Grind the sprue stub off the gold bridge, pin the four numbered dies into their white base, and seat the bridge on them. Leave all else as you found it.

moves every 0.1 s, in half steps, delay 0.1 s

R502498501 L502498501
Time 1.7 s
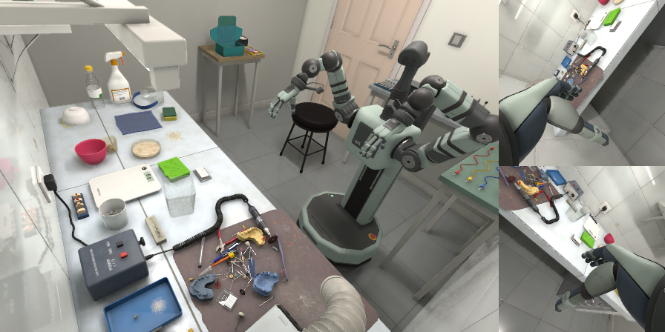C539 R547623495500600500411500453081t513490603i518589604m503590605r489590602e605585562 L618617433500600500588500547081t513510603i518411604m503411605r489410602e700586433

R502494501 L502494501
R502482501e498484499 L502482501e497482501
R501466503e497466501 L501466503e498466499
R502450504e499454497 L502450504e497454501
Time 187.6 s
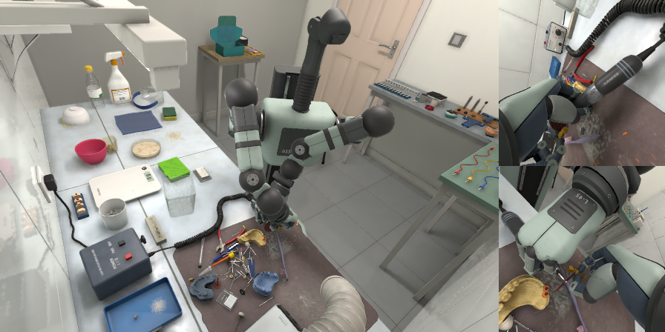C539 R541665381493600499584506554000t515529590i516544593m505538553r492537547e503573417 L532672391516595474588498548000t512464604i519456604m505460603r492464547e600582417

hold
hold
hold
Li500504498
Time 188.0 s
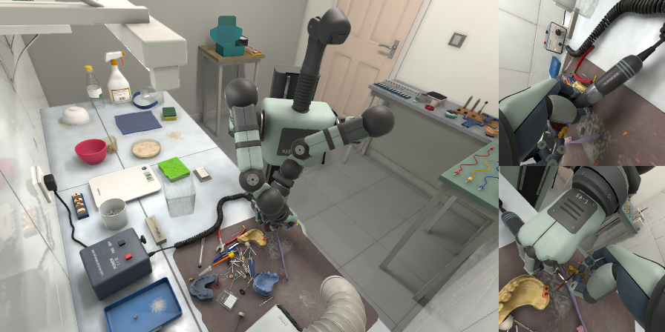C539 R541665381493600499584506554000t515529590i516544593m505538553r492537547e503573417 L532672391516595474588498548000t512464604i519456604m505460603r492464547e600582417

hold
Li499504499
hold
hold
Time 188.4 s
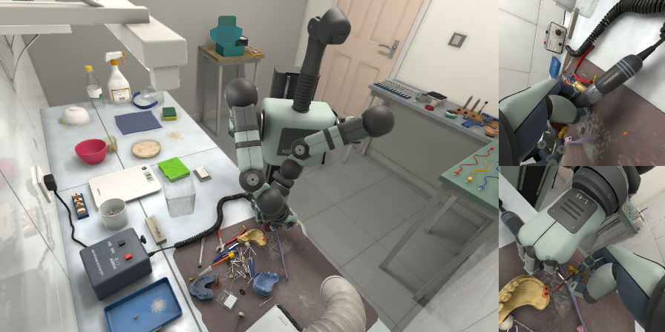C539 R541665381493600499584506554000t515529590i516544593m505538553r492537547e503573417 L532672391516595474588498548000t512464604i520456604m505460603r492464547e600582417

Li499505498
hold
hold
hold
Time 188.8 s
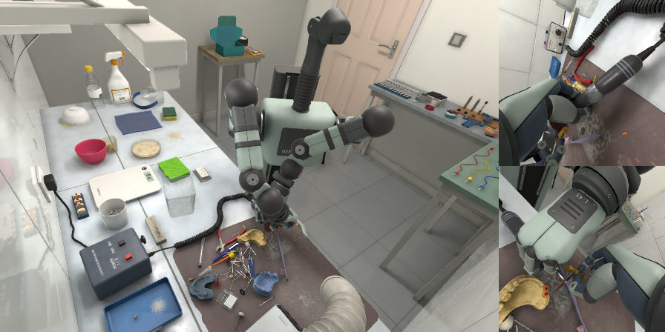C539 R541665381493600499584506554000t515529590i516544593m505538553r492537547e503573417 L532672391516595474588498548000t512464604i519455604m505460603r492464547e600582417

Lt498492497
hold
hold
hold
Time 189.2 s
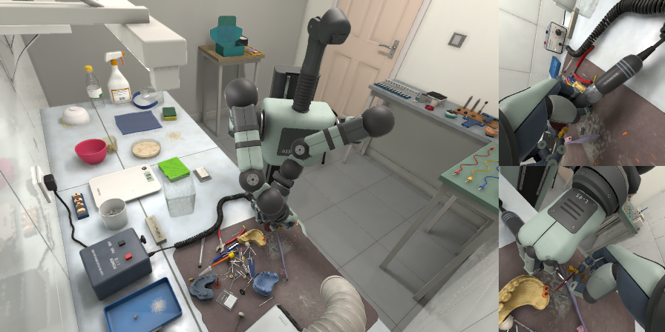C539 R541665381493600499584506554000t515529590i516544593m505538553r492537547e503573417 L532672391516595474588498548000t512464604i519456604m505460603r492464547e600582417

hold
hold
hold
Li499505498
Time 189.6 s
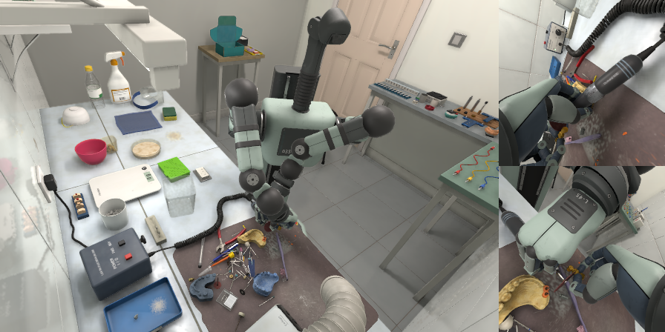C539 R541665381493600499584506554000t515529590i516544593m505538553r492537547e503573417 L532672391516595474588498548000t512464604i519456604m505460603r492464547e600582417

hold
hold
hold
hold
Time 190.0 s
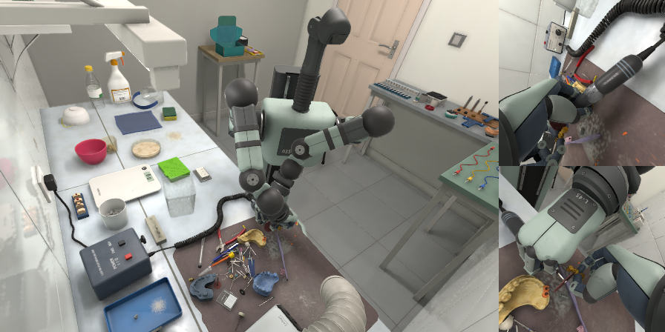C539 R541665381493600499584506554000t515529590i516544593m505538553r492537547e503573417 L532672391516595474588498548000t512464604i519456604m505460603r492464547e600582417

hold
hold
hold
hold
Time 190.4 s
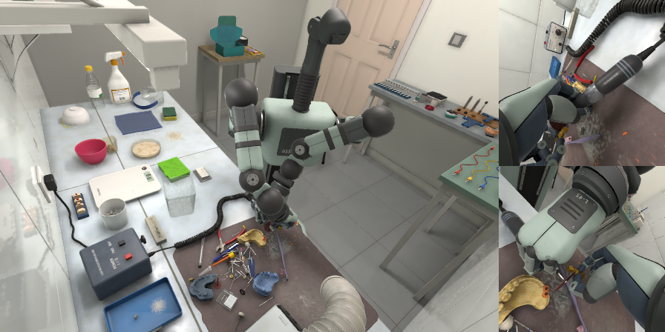C539 R541665381493600499584506554000t515529590i516544593m505538553r492537547e503573417 L532672391516595474588498548000t512464604i519456604m505460603r492464547e600582417

hold
hold
hold
hold
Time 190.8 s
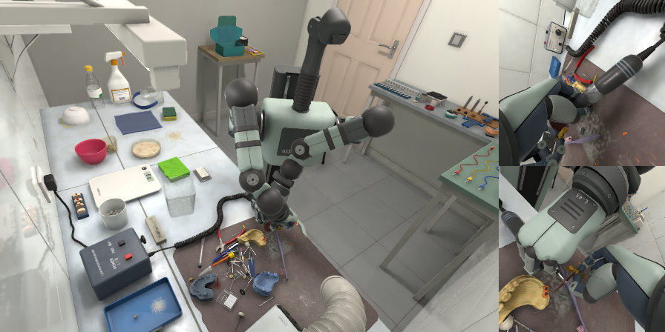C539 R541665381493600499584506554000t515529590i516544593m505538553r492537547e503573417 L532672391516595474588498548000t512464604i519456604m505460603r492464547e600582417

hold
hold
hold
hold
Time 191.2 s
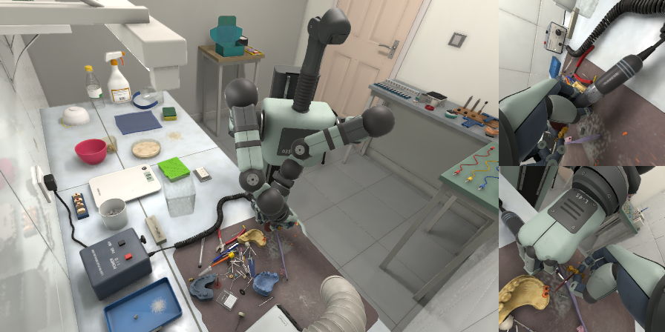C539 R541665381493600499584506554000t515529590i516544593m505538553r492537547e503573417 L532672391516595474588498548000t512464604i519456604m505460603r492464547e600582417

hold
hold
hold
hold
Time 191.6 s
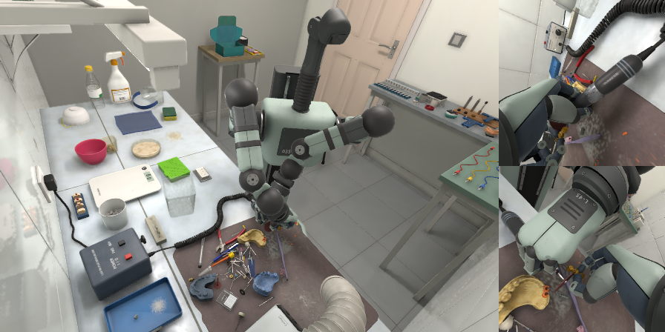C539 R541665381493600499584506554000t515529590i516544593m505538553r492537547e503573417 L532672391516595474588498548000t512464604i519456604m505460603r492464547e600582417

hold
hold
hold
hold
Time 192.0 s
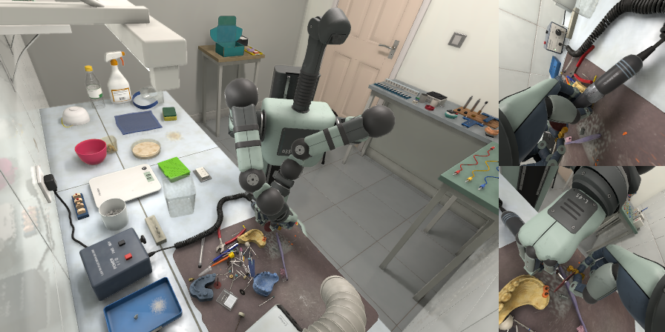C539 R541665381493600499584506554000t515529590i516544593m505538553r492537547e503573417 L532672391516595474588498548000t512464604i519456604m505460603r492464547e600582417

hold
hold
hold
hold
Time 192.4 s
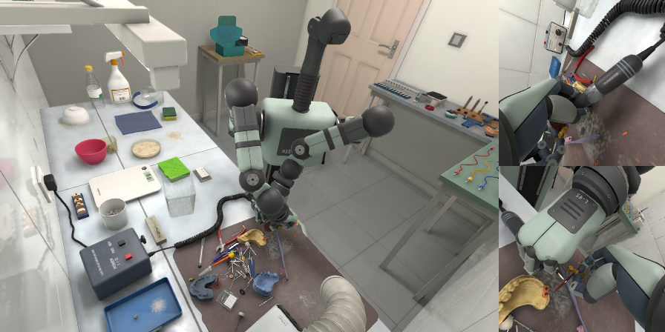C539 R541665381493600499584506554000t515529590i516544593m505538553r492537547e503573417 L532672391516595474588498548000t512464604i519456604m505460603r492464547e600582417

hold
hold
hold
hold
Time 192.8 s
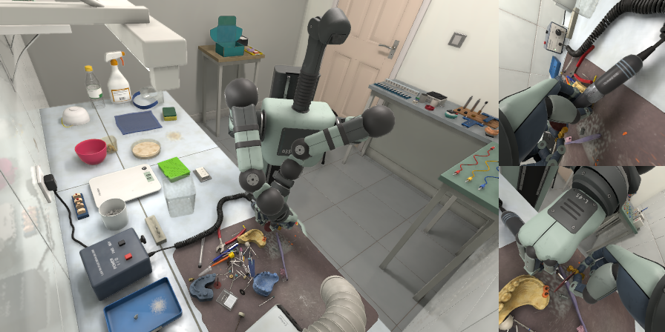C539 R541665381493600499584506554000t515529590i516544593m505538553r492537547e503573417 L532672391516595474588498548000t512464604i519456604m505460603r492464547e600582417

hold
Lt499492497
hold
hold
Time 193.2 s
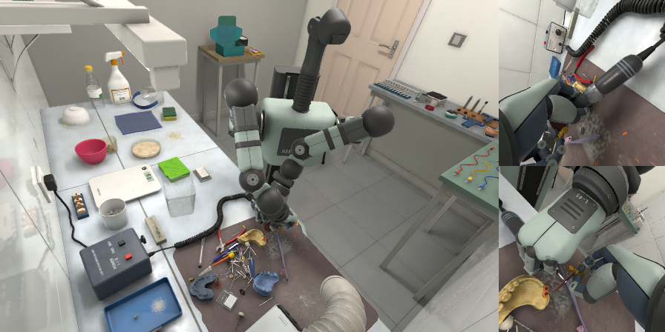C539 R541665381493600499584506554000t515529590i516544593m505538553r492537547e503573417 L532672391516595474588498548000t513464604i519456604m505460603r492464547e600582417

hold
hold
hold
hold
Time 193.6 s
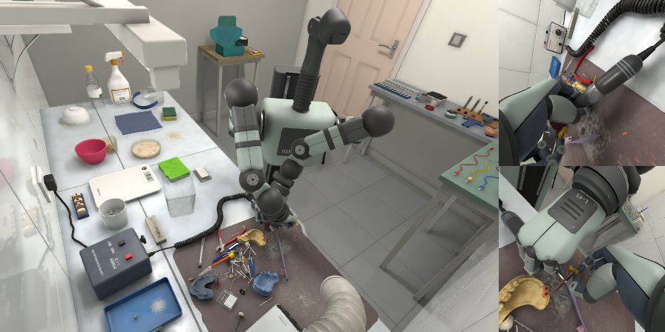C539 R541665381493600499584506554000t515529590i516544593m505538553r492537547e503573417 L532672391516595474588498548000t513464604i519456604m505460603r492464547e600582417

hold
hold
R499498502
hold
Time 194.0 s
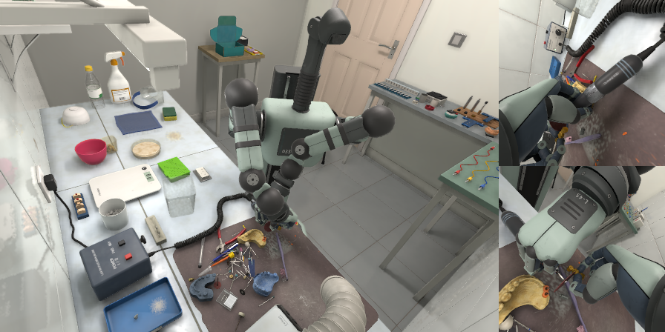C539 R541665381493600499584506554000t515529590i516544593m505538553r492537547e503573417 L532672391516595474588498548000t513464604i519456604m505460603r492464547e600582417

Rt502506497i501494496
hold
hold
hold
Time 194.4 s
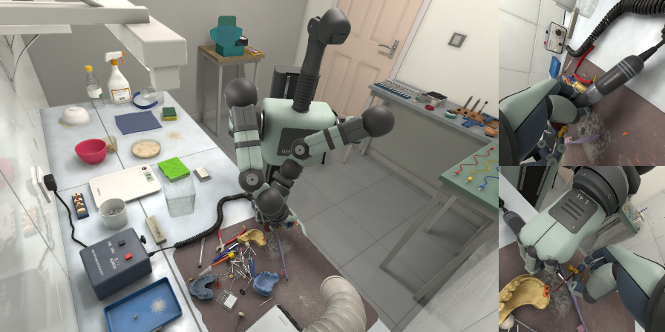C539 R541665381493600499584506554000t516529590i517544593m505538553r492537547e503573417 L532672391516595474588498548000t513464604i519456604m505460603r492464547e600582417

hold
hold
hold
hold
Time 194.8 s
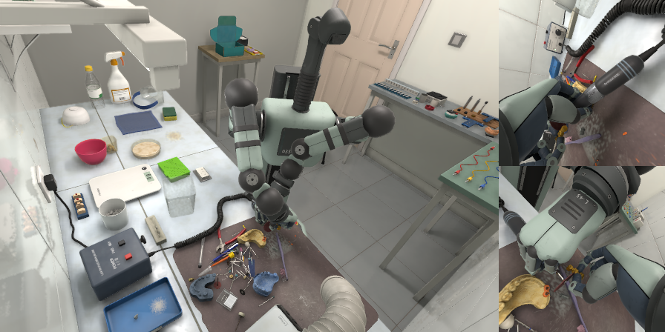C539 R541665381493600499584506554000t516529590i518544593m505538553r492537547e503573417 L532672391516595474588498548000t513464604i519456604m505460603r492464547e600582417

hold
R503500502
hold
R505498503
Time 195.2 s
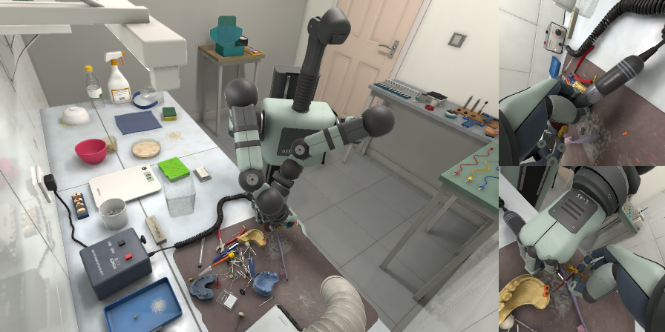C539 R541665381493600499584506554000t516529590i518544593m505538553r492537547e503573417 L532672391516595474588498548000t513464604i519456604m505460603r492464547e600582417

R505498503
hold
hold
hold
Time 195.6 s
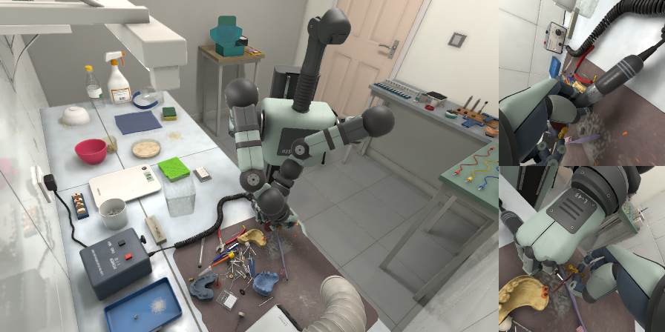C539 R542665381493600499584506554000t516529590i518544593m505538553r492537547e503573417 L532672391516595474588498548000t513464604i519456604m505460603r492464547e600582417

hold
R503498499
hold
R503498499
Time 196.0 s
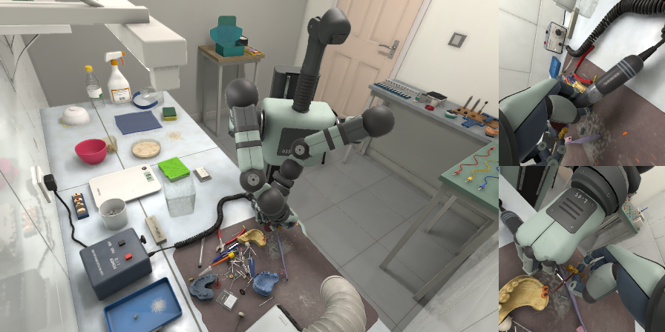C539 R542665381493600499584506554000t516529590i518544593m505538553r492537547e503573417 L532672391516595474588498548000t513464604i519456604m505460603r492464547e600582417

hold
hold
hold
hold
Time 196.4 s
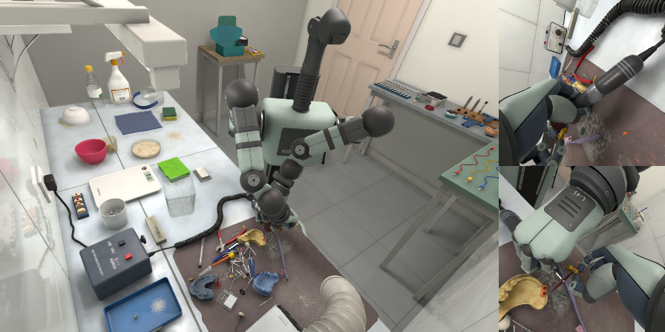C539 R542665381493600499584506554000t516529590i518544593m505538553r492537547e503573416 L532672391516595474588498548000t513464604i519456604m505460603r492464547e600582417

hold
hold
hold
hold
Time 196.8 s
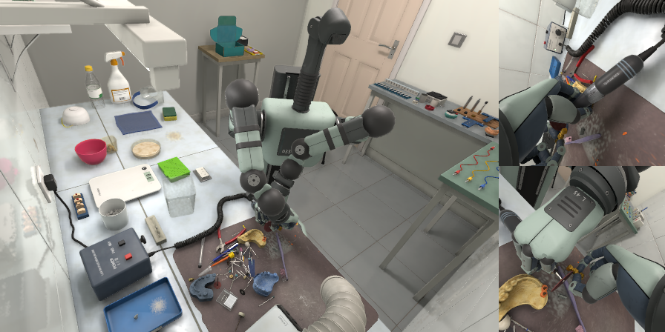C539 R542665381493600499584506554000t516529590i518544593m505538553r492537547e503573416 L532672391516595474588498548000t513464604i519456604m505460603r492464547e600582417

hold
hold
hold
hold
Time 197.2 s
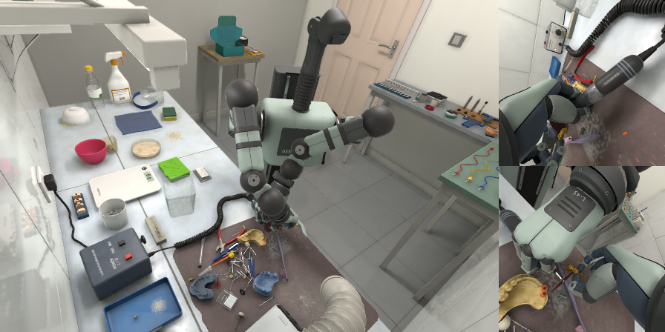C539 R542665381493600499584506554000t516529590i518544593m505538553r492537547e503573416 L532672391516595474588498548000t513464604i519456604m505460603r492464547e600582417

hold
hold
hold
hold
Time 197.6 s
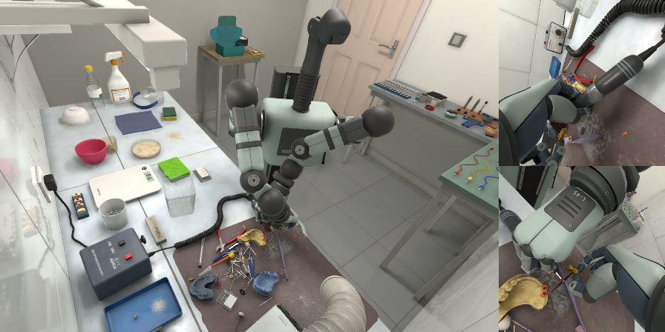C539 R542665381493600499584506554000t516529590i518544593m505538553r492537547e503573416 L532672391516595474588498548000t513464604i519456604m505460603r492464547e600582417

hold
hold
hold
hold
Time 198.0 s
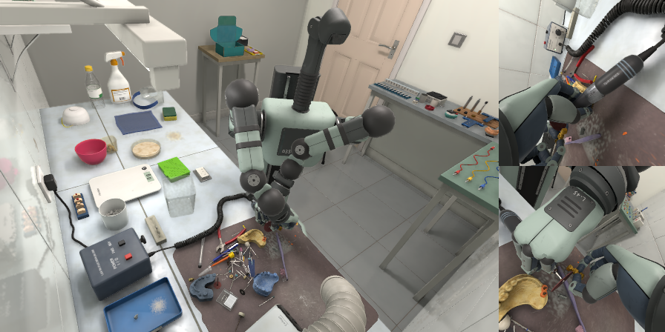C539 R542665381493600499584506554000t516529590i518544593m505538553r492537547e503573416 L532672391516595474588498548000t513464604i519456604m505460603r492464547e600582417

hold
hold
Li499506498
hold
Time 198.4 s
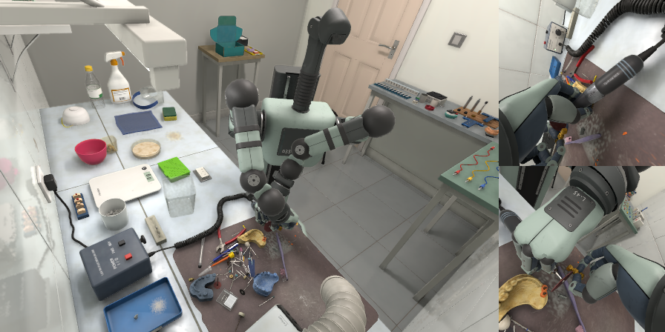C539 R542665381493600499584506554000t516529590i518544593m505538553r492537547e503573416 L532672391516595474588498548000t513464604i519456604m505460603r492464547e600582417

hold
hold
hold
hold
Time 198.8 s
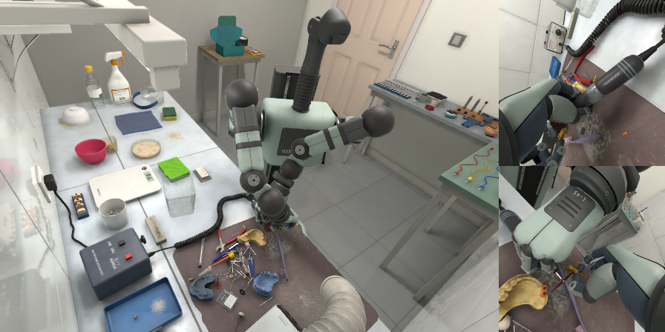C539 R542665381493600499584506554000t516529590i518544593m505538553r492537547e503573416 L532672391516595474588498548000t513464604i520456604m505460603r492464547e600582417

hold
Lt499492497
hold
hold
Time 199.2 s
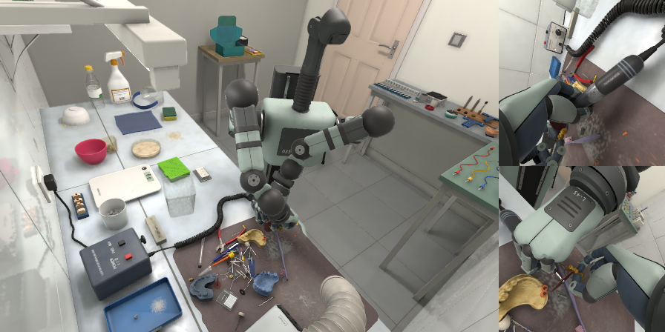C539 R542665381493600499584506554000t516529590i518544593m505538553r492537547e503573416 L532672391516595474588498548000t513464604i520456604m505460603r492464547e600582417

hold
hold
hold
hold
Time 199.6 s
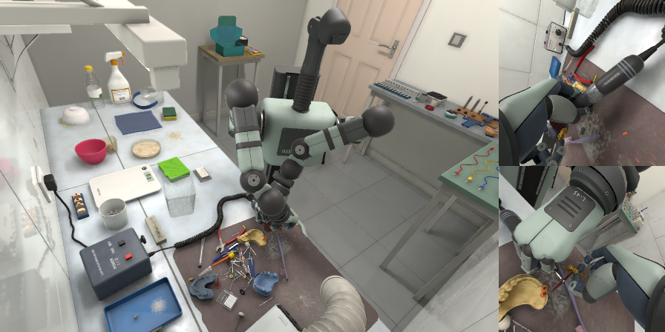C539 R542665381493600499584506554000t516529590i518544593m505538553r492537547e503573416 L532672391516595474588498548000t513464604i520456604m505460603r492464547e600582417

hold
hold
hold
hold
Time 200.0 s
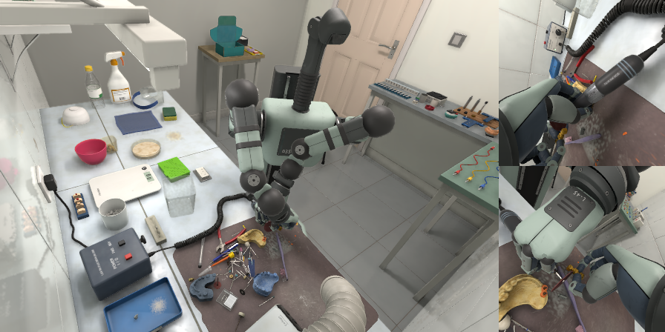C539 R542665381493600499584506554000t516529590i518544593m505538553r492537547e503573416 L532672391516595474588498548000t513464604i520456604m505460603r492464547e600582417

hold
hold
hold
hold
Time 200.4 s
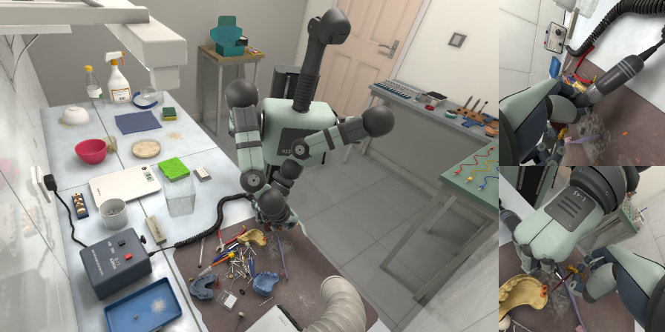C539 R542665381493600499584506554000t516529590i518544593m505538553r492537547e503573416 L532672391516595474588498548000t513464604i520456604m505460603r492464547e600582417

hold
hold
hold
hold
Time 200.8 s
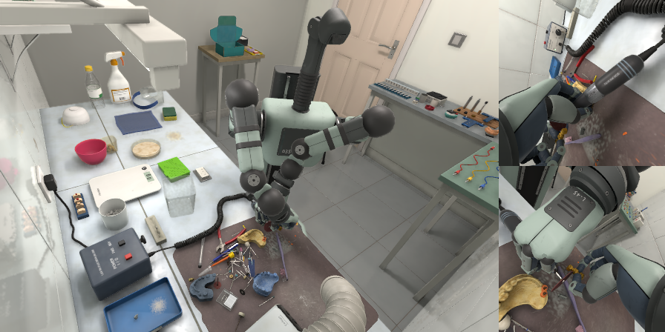C539 R542665381493600499584506554000t516529590i518544593m505538553r492537547e503573416 L532672391516595474588498548000t513464604i520456604m505460603r492464547e600582417

hold
hold
hold
hold
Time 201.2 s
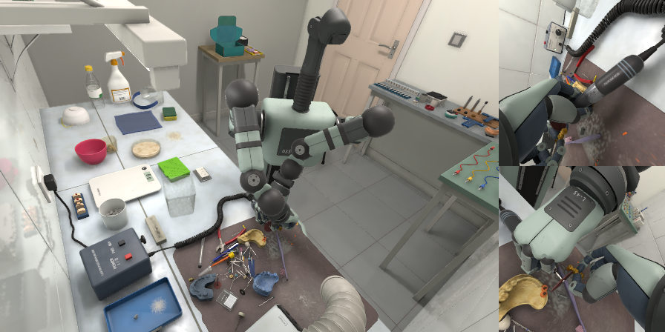C539 R542665381493600499584506554000t516529590i518544593m505538553r492537547e503573416 L532672391516595474588498548000t513464604i520456604m505460603r492464547e600582417

hold
hold
hold
hold
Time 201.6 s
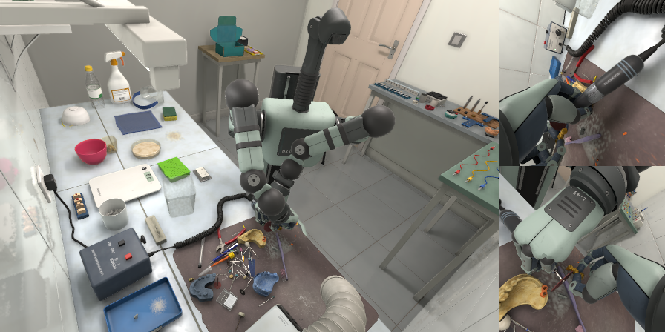C539 R542665381493600499584506554000t516529590i518544593m505538553r492537547e503573416 L532672391516595474588498548000t513464604i520456604m505460603r492464547e600582417

Lt500492497i498506497
hold
hold
hold
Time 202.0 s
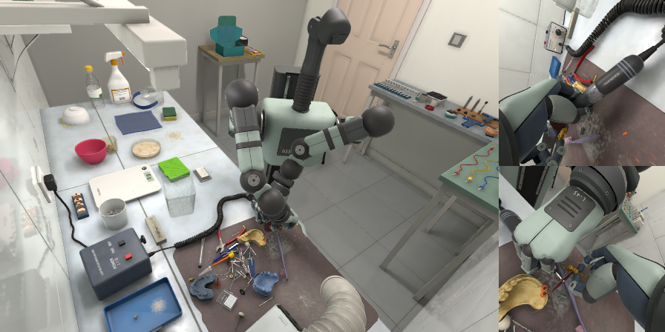C539 R542665381493600499584506554000t516529590i518544593m505538553r492537547e503573416 L532672391516595474588498548000t513464604i519456604m505460603r492464547e600582417

hold
hold
hold
hold
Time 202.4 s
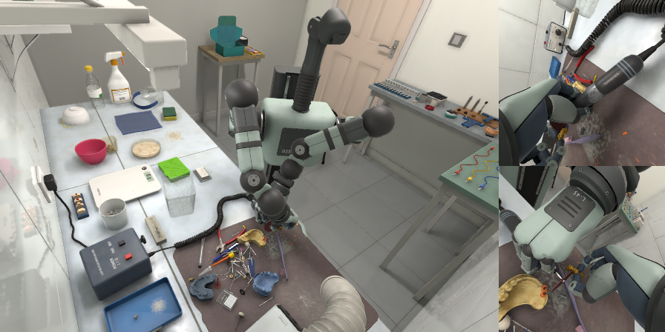C539 R542665381493600499584506554000t516529590i518544593m505538553r492537547e503573416 L532672391516595474588498548000t513464604i519456604m505460603r492464547e600582417

hold
hold
hold
hold
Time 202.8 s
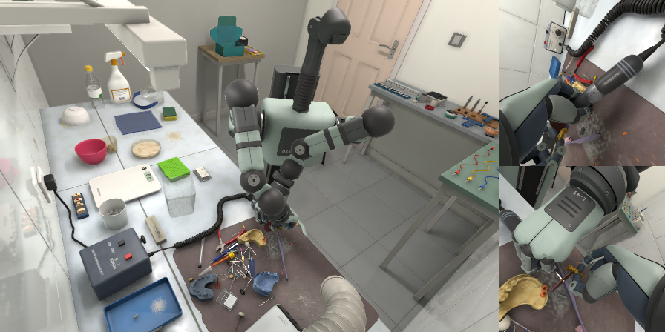C539 R542665381493600499584506554000t516529590i518544593m505538553r492537547e503573416 L532672391516595474588498548000t513464604i519456604m505460603r492464547e600582417

hold
hold
hold
hold
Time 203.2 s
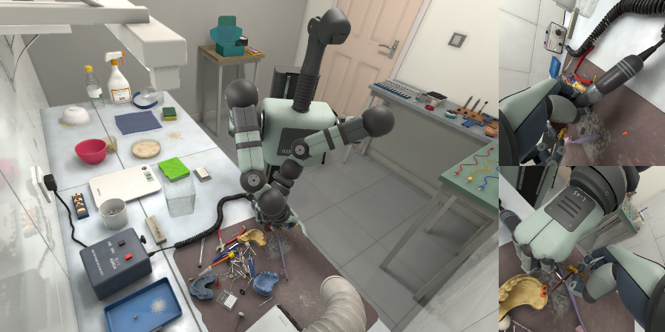C539 R542665381493600499584506554000t516529590i518544593m505538553r492537547e503573416 L532672391516595474588498548000t513464604i519456604m505460603r492464547e600582417

hold
hold
hold
hold
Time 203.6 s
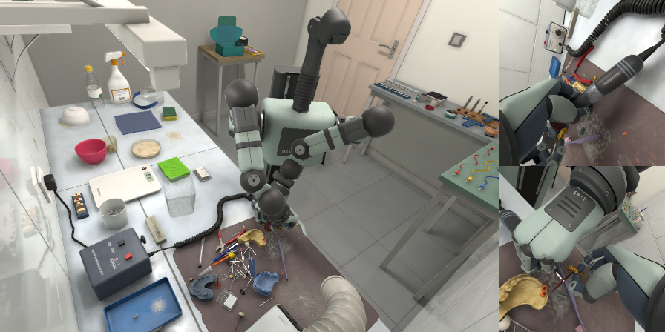C539 R542665381493600499584506554000t516529590i518544593m505538553r492537547e503573416 L532672391516595474588498548000t513464604i519456604m505460603r492464547e600582417

hold
hold
hold
hold
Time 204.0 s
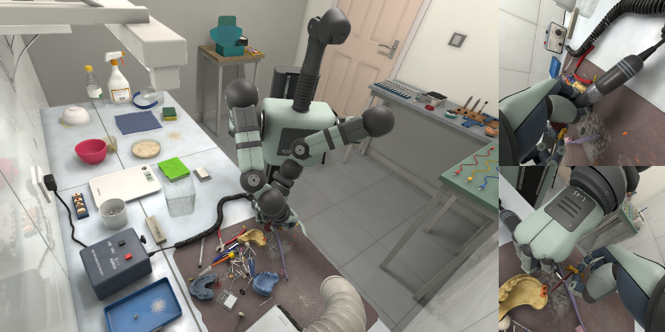C539 R542665381493600499584506554000t516529590i518544593m505538553r492537547e503573416 L532672391516595474588498548000t513464604i519456604m505460603r492464547e600582417

hold
hold
Lt499492497
hold
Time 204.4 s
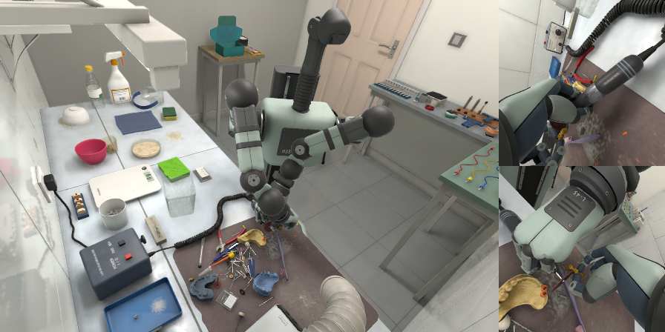C539 R542665381493600499584506554000t516529590i518544593m505538553r492537547e503573416 L532672391516595474588498548000t513464604i519456604m505460603r492464547e600582417

hold
hold
Li499505498
hold
